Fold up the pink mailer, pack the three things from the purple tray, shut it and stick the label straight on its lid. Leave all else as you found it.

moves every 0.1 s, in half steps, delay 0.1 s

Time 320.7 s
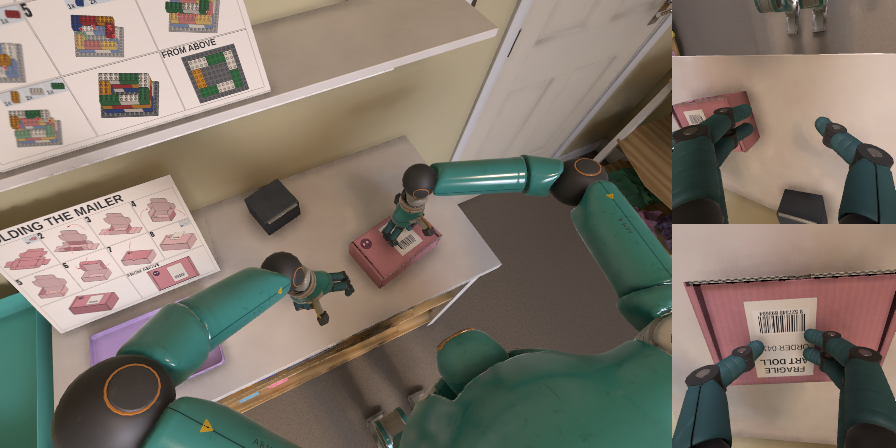C561 R548709359500600499419500441043t500469645i512530646m488529646e620639350 L498695309531594512413534465069t500544645i512457646m488457646e455592251

R520492474500520500500
R524500465500524500500
R523504469500524500500
R514510482498516499500
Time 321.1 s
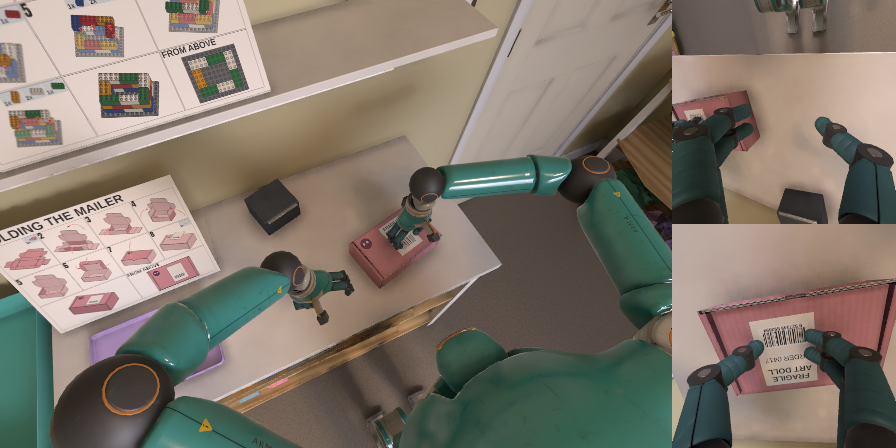C561 R552708354500600499413500452044t500469646i512530646m488531647e624638350 L498695309531594512412533465069t500544645i512457646m488457646e455591250

R505516494
R501520498
R500522500
R502522501
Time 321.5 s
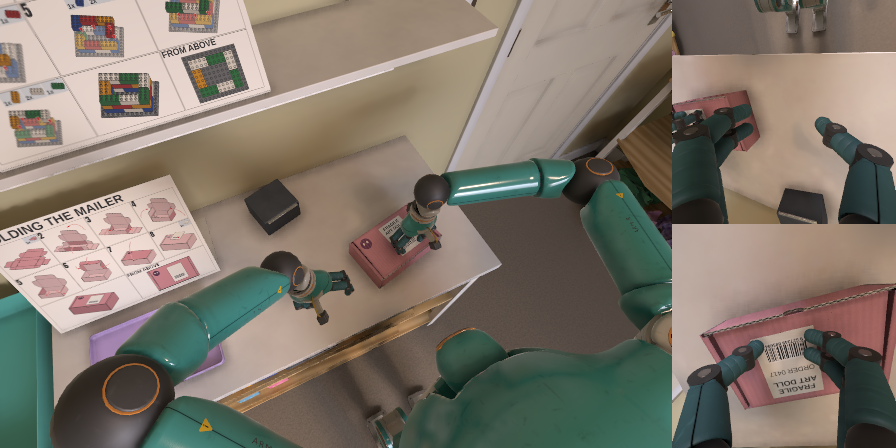C561 R553709352500600499409500458044t500469646i512530646m488529646e626639350 L498695309531594512412533465069t500544645i512457646m488457646e455591250

R504518502t500501500
R504504502
R504488502
R502486501m500501501
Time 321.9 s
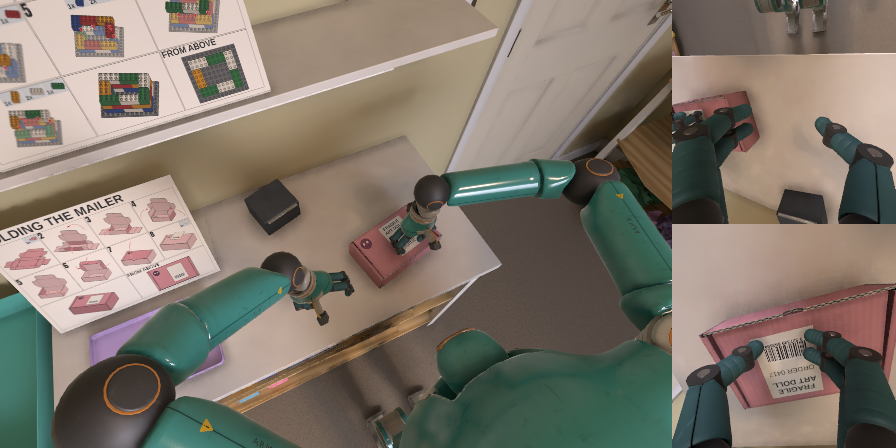C561 R553709352500600499409500458044t500469646i512530646m488530646e626639350 L498695309531594512413534465069t500544645i512457646m488457646e455592251

hold
hold
Rm500499500
R502494501t500496500i500504500m500503500 Lt500504500i500496500m500496500
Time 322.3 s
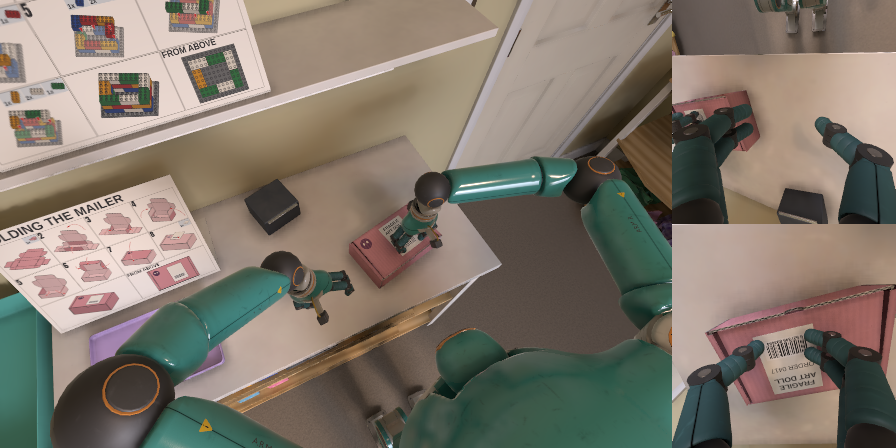C561 R553707352501600499409500458044t500469646i512530646m488531647e626638350 L498695309531594512412533465069t500544645i512457646m488457646e455591250

R513458505t500487500i500512500m500512500e515470501 Lt500508500i500492500m500492500
R530424511t500482500i500517500m500517500e533450501 Li500493500e496508495
R558428518i500514500
R582452524
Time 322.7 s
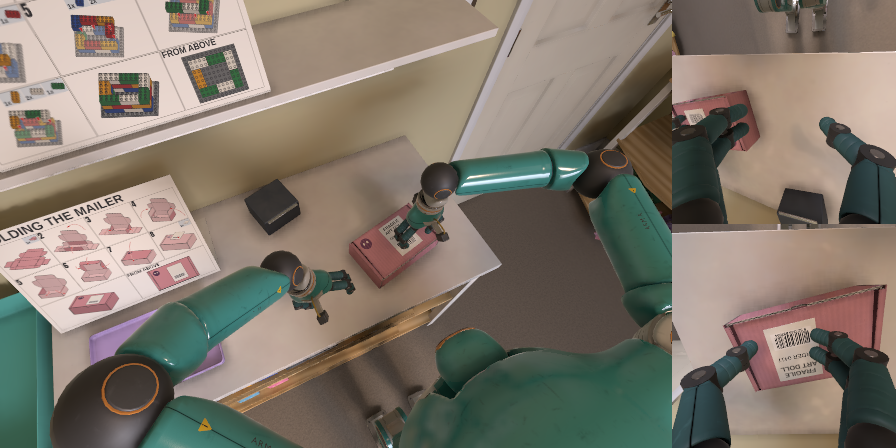C561 R558696353500600499409500458070t500456646i512542647m488543647e634630350 L498695309531594512412534465083t500551645i512451646m488451646e454592250

R593462529
R595464530
R593464529
R586464526
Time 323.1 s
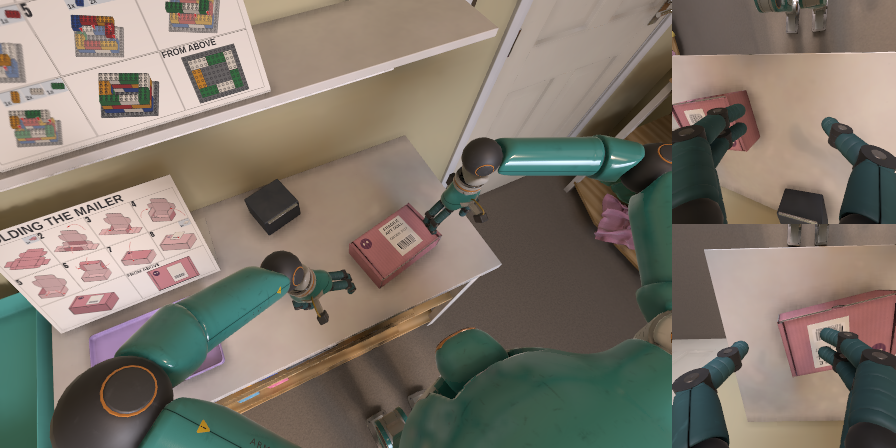C561 R576688359500600499409500458079t500451646i512547647m488547647e649626347 L498695309531594512412534465084t500551645i512450646m488450646e454592250

R553478516
hold
hold
hold
